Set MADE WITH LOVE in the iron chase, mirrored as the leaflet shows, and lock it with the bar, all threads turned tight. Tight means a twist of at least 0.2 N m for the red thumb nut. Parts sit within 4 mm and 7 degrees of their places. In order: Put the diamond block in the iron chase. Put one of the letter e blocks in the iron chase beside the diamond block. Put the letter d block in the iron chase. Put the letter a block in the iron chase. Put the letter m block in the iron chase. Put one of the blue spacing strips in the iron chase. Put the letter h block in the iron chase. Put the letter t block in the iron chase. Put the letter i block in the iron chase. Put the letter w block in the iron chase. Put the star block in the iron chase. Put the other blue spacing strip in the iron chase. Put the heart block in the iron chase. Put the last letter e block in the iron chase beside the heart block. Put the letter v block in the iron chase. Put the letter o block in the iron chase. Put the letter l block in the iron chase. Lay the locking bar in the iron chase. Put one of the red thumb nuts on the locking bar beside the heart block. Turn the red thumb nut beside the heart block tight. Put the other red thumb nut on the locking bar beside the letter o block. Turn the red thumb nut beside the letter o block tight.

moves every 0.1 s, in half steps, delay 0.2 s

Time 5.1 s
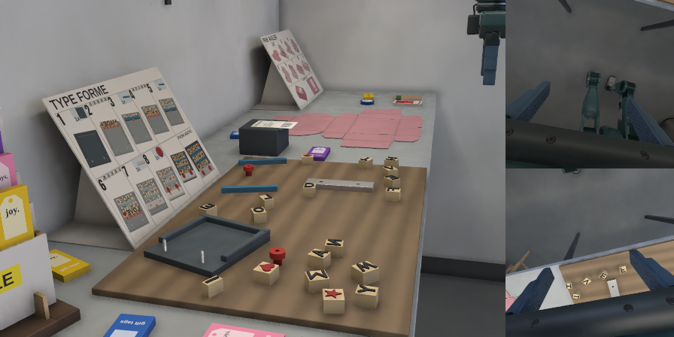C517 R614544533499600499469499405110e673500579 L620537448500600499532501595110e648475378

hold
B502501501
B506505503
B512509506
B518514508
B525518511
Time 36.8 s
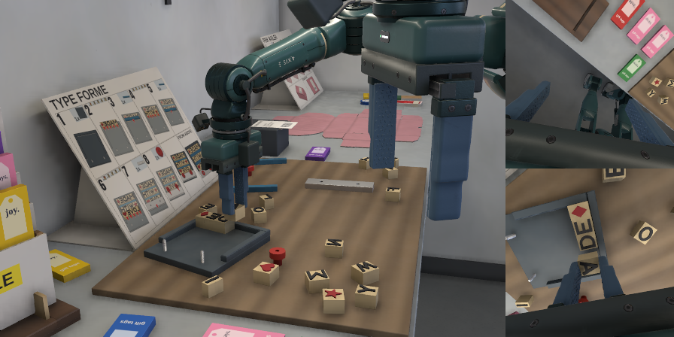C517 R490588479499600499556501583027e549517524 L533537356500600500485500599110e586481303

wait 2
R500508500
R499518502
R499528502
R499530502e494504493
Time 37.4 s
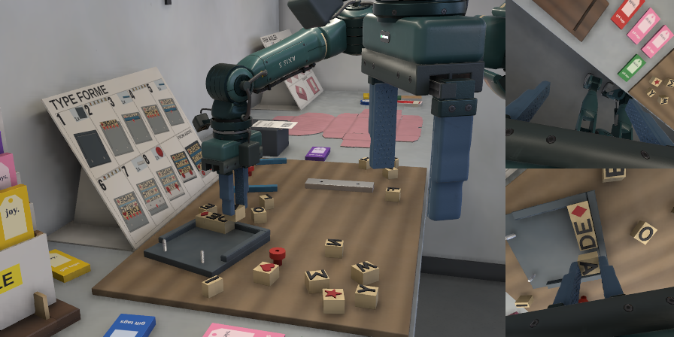C517 R490589479499600499556502583027e549518524 L533537356500600500485500599110e586481303

R499524502e494502493
R498514504502500501500e497502497
R500508504e498506499
hold
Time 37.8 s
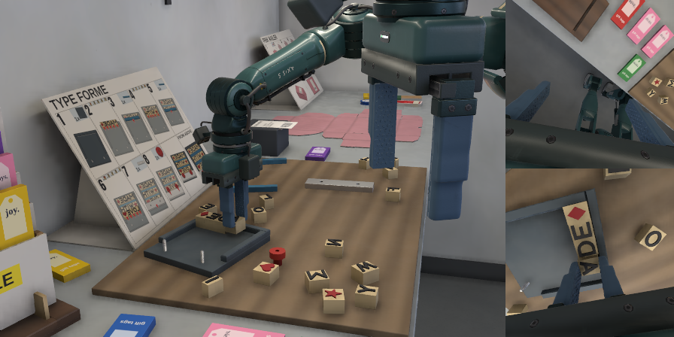C517 R490594480499600499556501583027e548519523 L533537356500600500485500599110e586481303

R499502502
hold
hold
R500500500500500500510
R500500500500500500505
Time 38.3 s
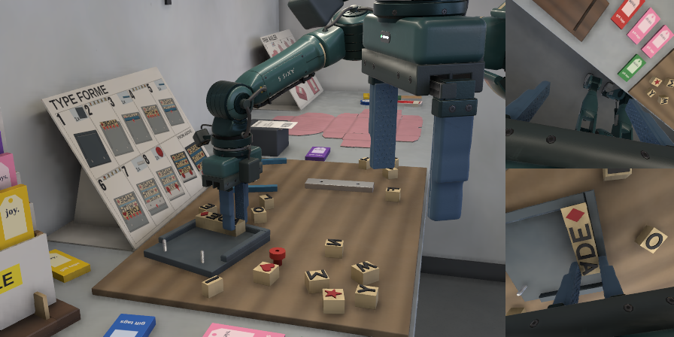C517 R490595480499600500556501583027e548520523 L533537356500600500485500599110e586481303

hold
hold
R500496500
R500476500
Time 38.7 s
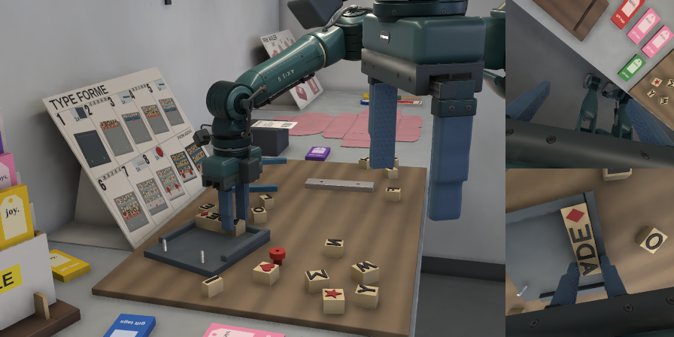C517 R489596480499600500556501583032e548520523 L533537356500600500485500599110e586481303

R502456496500498500500
R514458477500490500500
R530472454500478500508
R550486425500464500500
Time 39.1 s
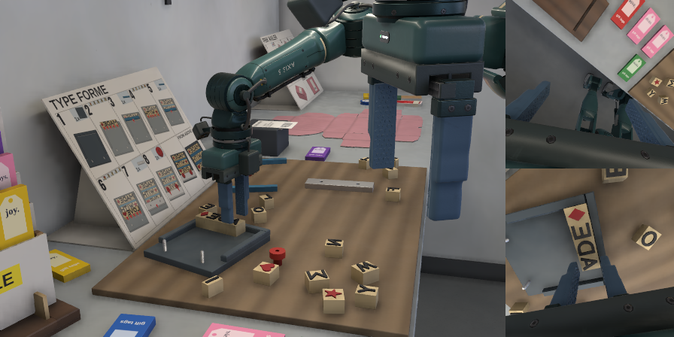C517 R490591480499600500555501583032e548518524 L533537356500600500485500599110e586481303

R564494407500454500500
R571498395500450500500
R572500393500450500500
R572500393498450499500e473488450
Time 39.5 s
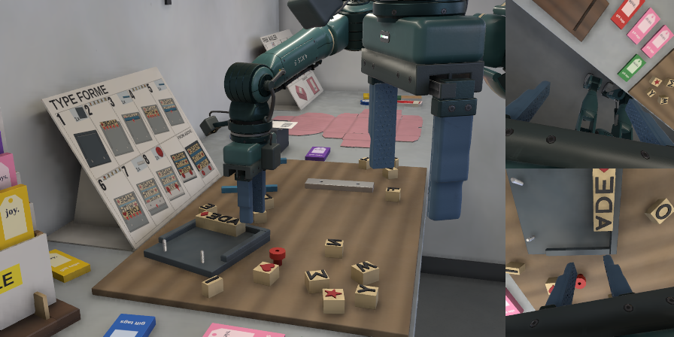C517 R500587465499600500534501594040e547515522 L533537356500600500485500599110e586481303

R570502399499452497500e472490443
R556512421500462500500
R540522445500474500500
R520518472498486499500
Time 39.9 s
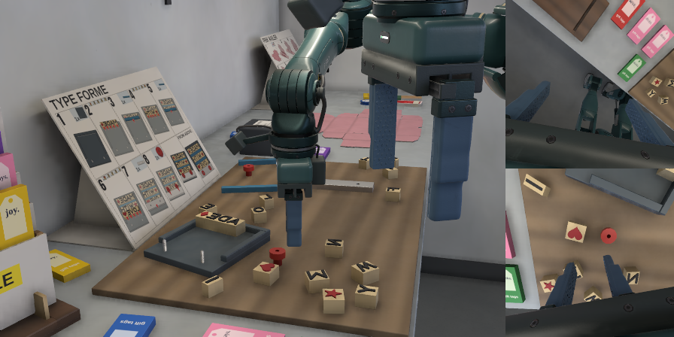C517 R515587443499600500497500600040e541513511 L533537356500600500485500599110e586481303

hold
hold
hold
R502520501
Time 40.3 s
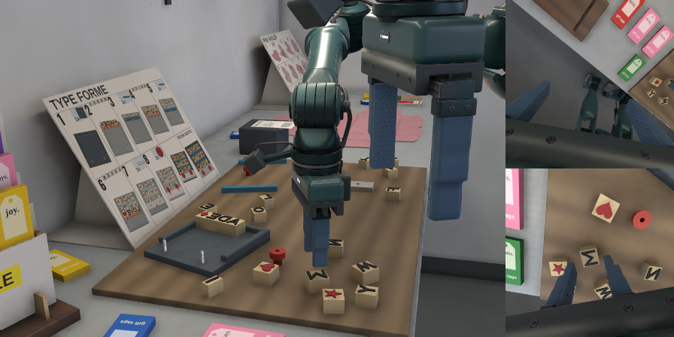C517 R521590436499600499485501599040e539515506 L533537356500600500485500599110e586481303

R503538499
R503540499
R500532500
R500520500
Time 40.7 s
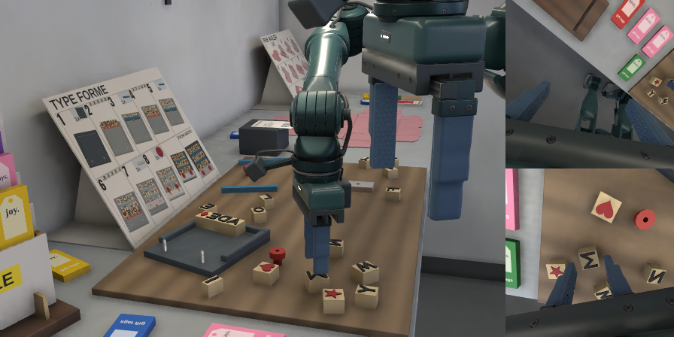C517 R521594436499600499485501599040e539517506 L533537356500600500485500599110e586481303

R501510498500500500478
R500502500
hold
hold
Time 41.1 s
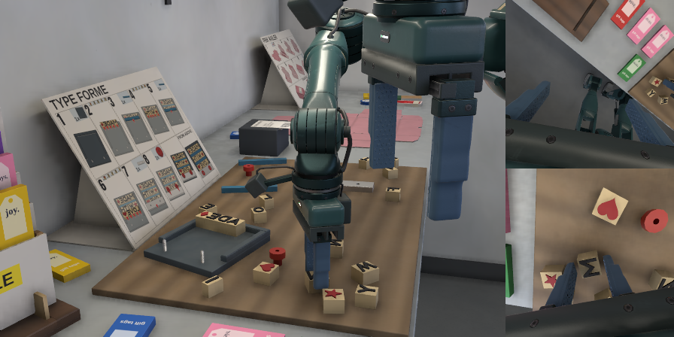C517 R521599436499600499485501599037e538520505 L533537356500600500485500599110e586481303

R500496500
R500474500
R499452502500496500500
R490442513500478500500
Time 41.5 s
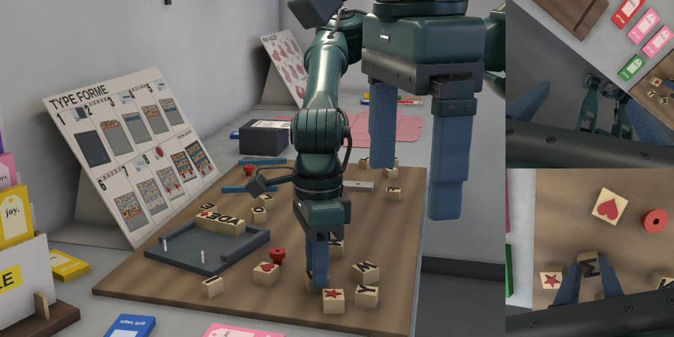C517 R521599436499600499485501599027e538519505 L533537356500600500485500599110e586481303

R482446527502454501500
R471464544500426500500
R464482557501404498500
R461496564501394498500
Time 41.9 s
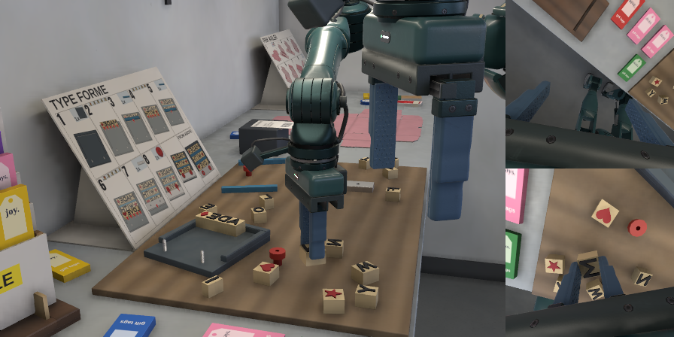C517 R519588438499600499468500595027e540514509 L533537356500600500485500599110e586481303

R461500564500390500500e520502536
R460502561499392502500
R460500561501392503500
R461502564502390501500
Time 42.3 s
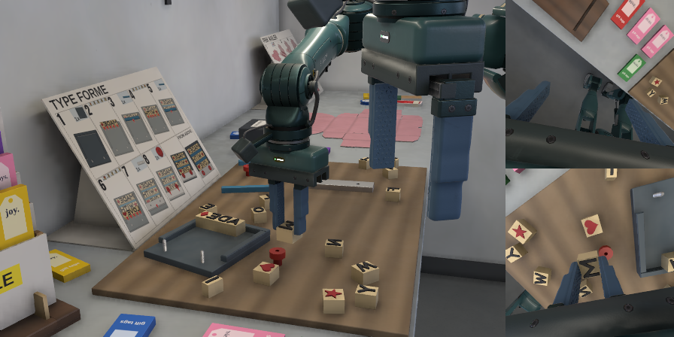C517 R511586451500600499412501547027e544515517 L533537356500600500485500599110e586481303

R460500566502390501500
R459500563502392501500
R462502560502394501500
R469512548503416499500
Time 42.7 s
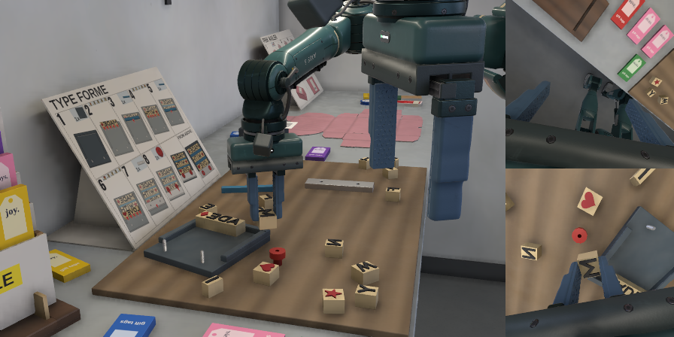C517 R502585465499600499405499470027e548517523 L533537356500600500485500599110e586481303

R479520535501442498500
R489516515500468500500
hold
R500500500
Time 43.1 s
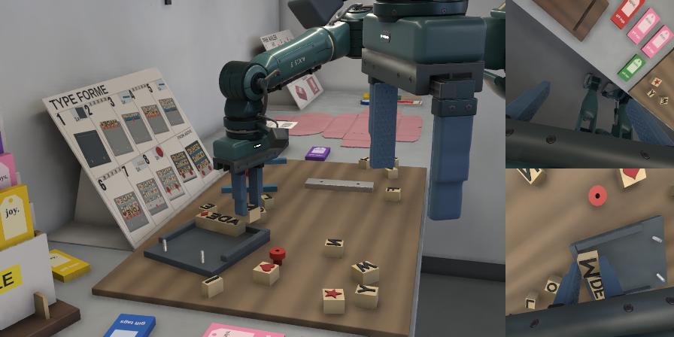C517 R496588475500600500440500420027e550520526 L533537356500600500485500599110e586481303

hold
hold
R503508499
R503516499
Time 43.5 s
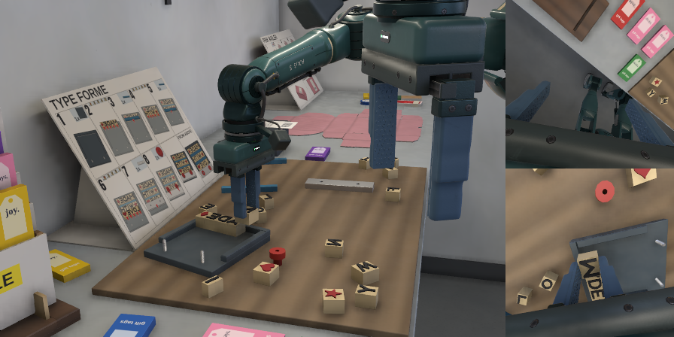C517 R495588476499600500444499417027e550520526 L533537356500600500485500599110e586481303

R502520501
R500516500
R498512499
R498510499
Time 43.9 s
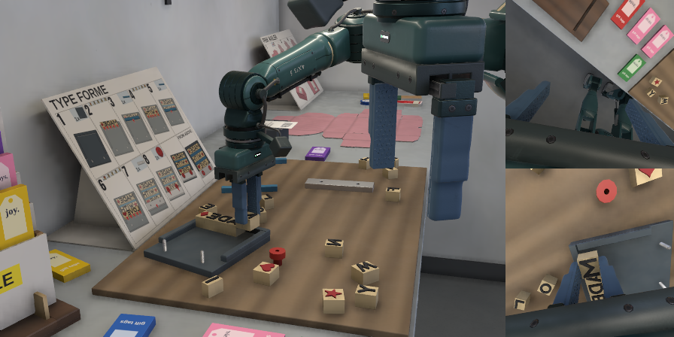C517 R495592476499600500444499417027e550521526 L533537356500600500485500599110e586481303

R499512502
R501514503
R501512503
R501508503
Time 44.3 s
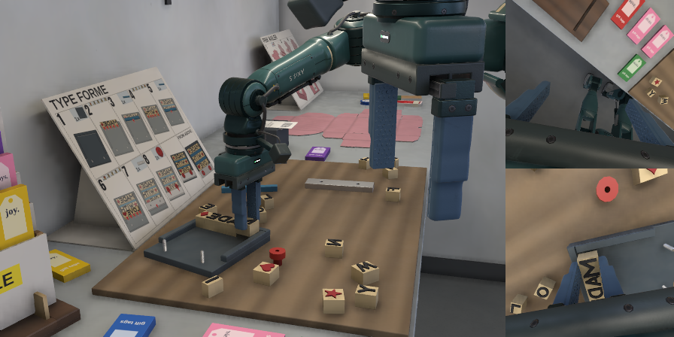C517 R495594476499600500444499417027e549522526 L533537356500600500485500599110e586481303

Re502492501
R500502500
hold
hold
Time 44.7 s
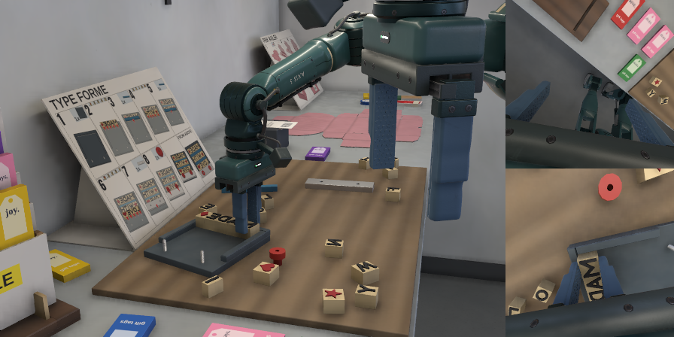C517 R495596476499600499444499417027e549523526 L533537356500600500485500599110e586481303

hold
R500500500500498500510
R500500500500498500505
hold
hold
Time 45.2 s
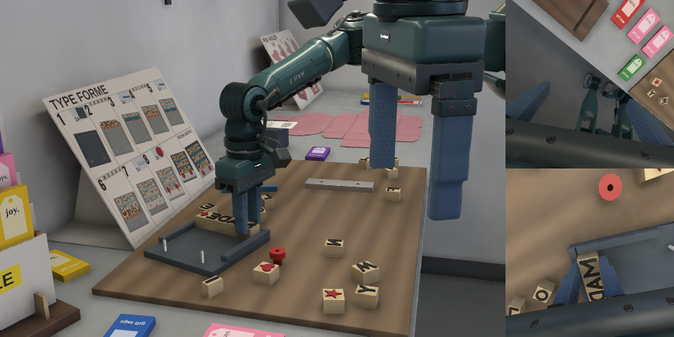C517 R495596476499600500444499417032e549522526 L533537356500600500485500599110e586481303

R499488502
R499464502
R499454513499514502500
R500464532499536502500
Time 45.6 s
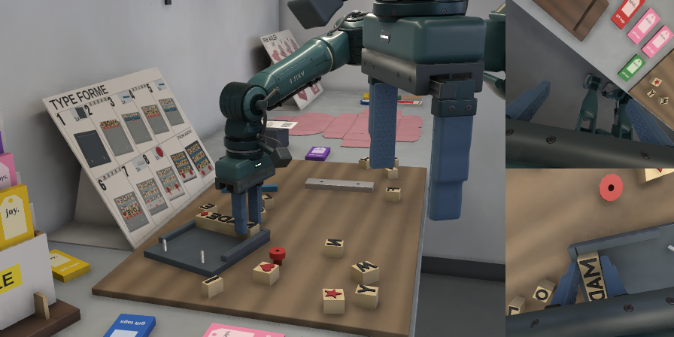C517 R495595476499600500445499417032e549522526 L533537356500600500485500599110e586481303

R499478560500564500496
R498490584500592500500
R498498601500610500500
R500500606500612500500e542498539
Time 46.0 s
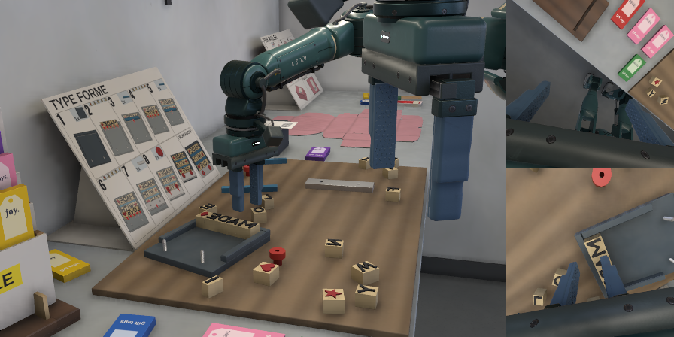C517 R495587483498600499425498434031e553519530 L533537356500600500485500599110e586481303

R500502606500614500500e538496533
R499500603499614502500e532496526
R501500604500614500500
R501500604500614500500
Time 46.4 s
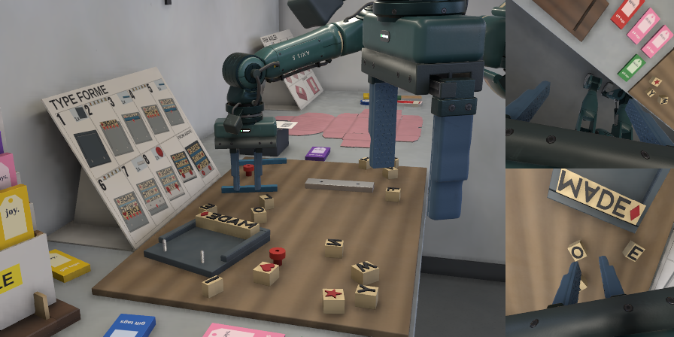C517 R494587505498600500401498510028e562519538 L533537356500600500485500599110e586481303

R500500606500616500500
R501502604500614500500
R500508591501598498500
R499520566501574498500
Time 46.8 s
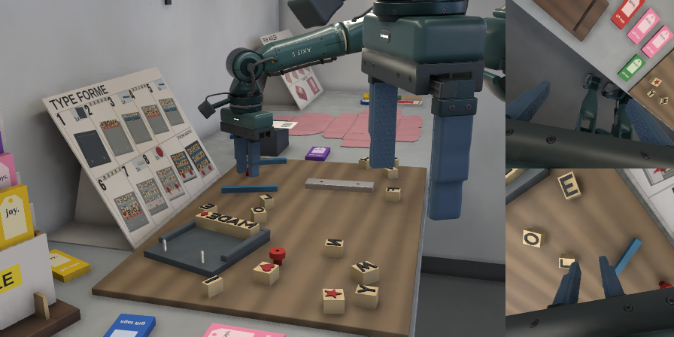C517 R494587528498600499443500582028e568520543 L533537356500600500485500599110e586482303

R499520539500544500500
R499512517500520500500
hold
hold
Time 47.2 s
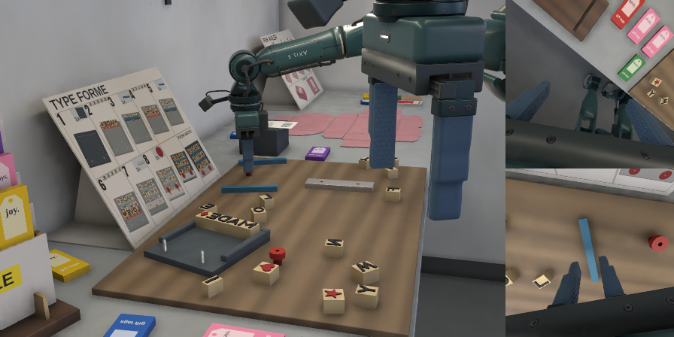C517 R494590543499600499496501600028e568522543 L533537356500600500485500599110e586482303

hold
R500518496
R501534492500498500500
R501540492
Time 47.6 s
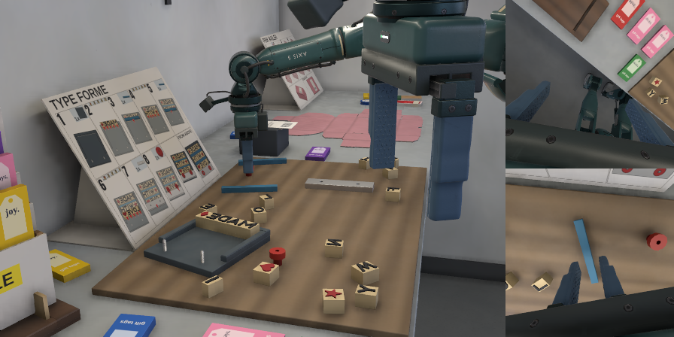C517 R494590543499600499499501600028e568522543 L533537356500600500485500599110e586482303

R500534496
R500528500
R500522500
R500516500
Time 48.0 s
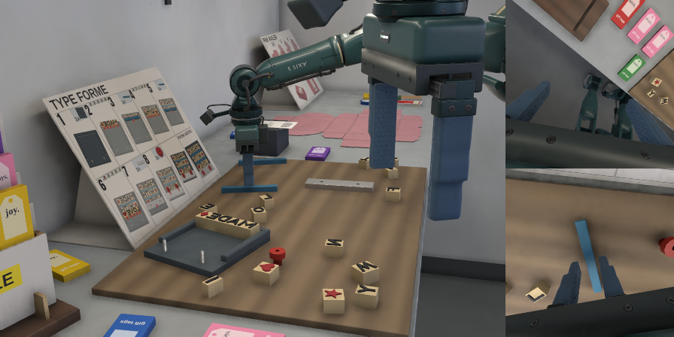C517 R494598542499600499498501600028e567525543 L533537356500600500485500599110e586482303

R500508500499500502479
hold
hold
hold
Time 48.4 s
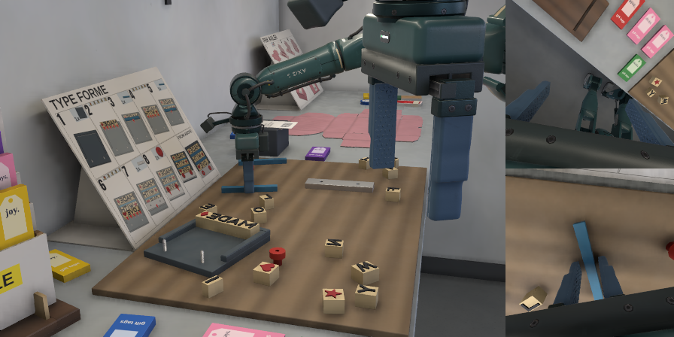C517 R494601542499600499498501600021e567526542 L533537356500600500485500599110e586482303

R500496500
R500470500
R497442497
R494436474500506500500
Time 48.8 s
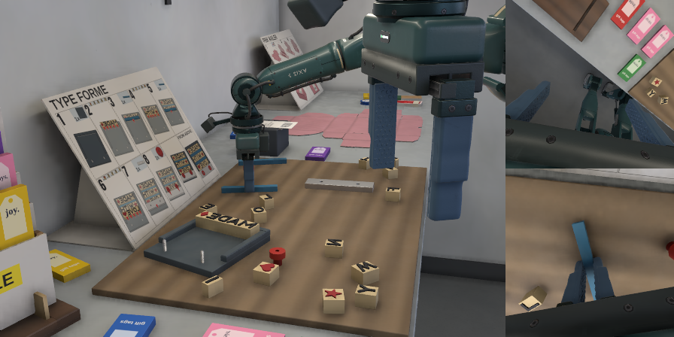C517 R494601542499600499498501600013e567526543 L533537356500600500485500599110e586482303

R490450446501514498500
R482472413501524498500
R475490386500530500500e464484472
R474500375500532500500
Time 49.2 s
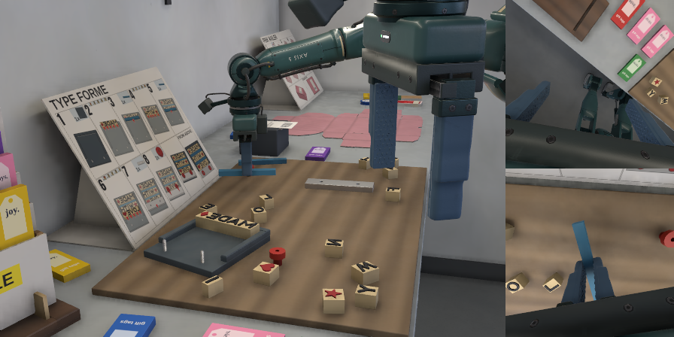C517 R493589536499600499503501600013e567522543 L533537356500600500485500599110e586482303

R474500373500534500500
R476502374500534500500
R476500374499534502500
R474500375499534502500
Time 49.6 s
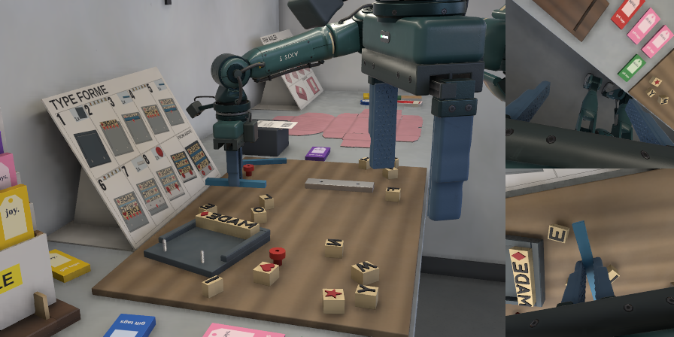C517 R488588511499600499526501597013e558519535 L533537356500600500485500599110e586482303

R476502380500532500500
R481514404500526500500
R486522434498518499500
R494518467
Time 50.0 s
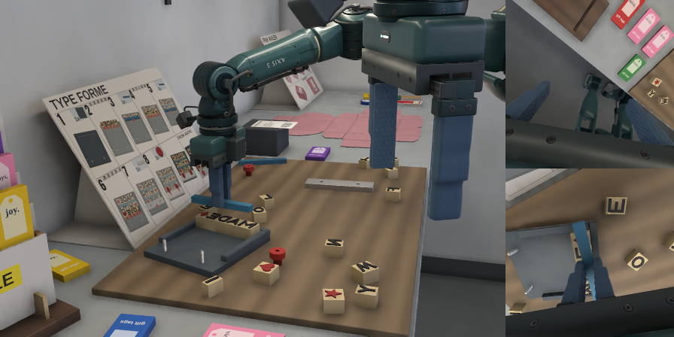C517 R483588484499600500549501587013e547519522 L533537356500600500485500599110e586482303

R498506488
hold
hold
R497514501e501500498
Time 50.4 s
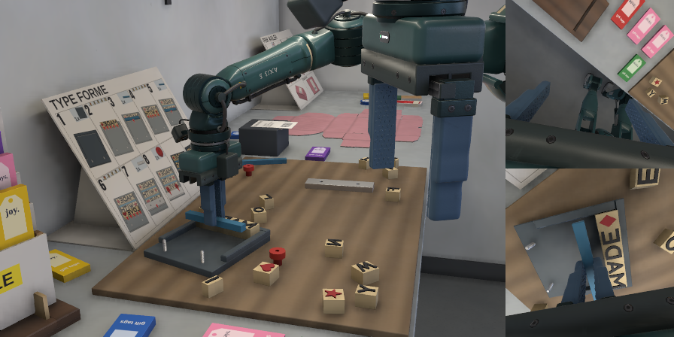C517 R481591475499600499556501583013e543521516 L533537356500600500485500599110e586482303

R497526503501500503500
R497524503
R499516502
R500512500
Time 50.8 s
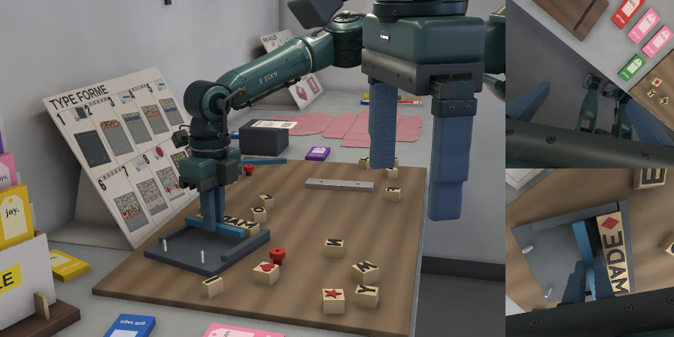C517 R481595475498600499556501583013e543522515 L533537356500600500485500599110e586482303

R500514500
R499514502
hold
R499502502
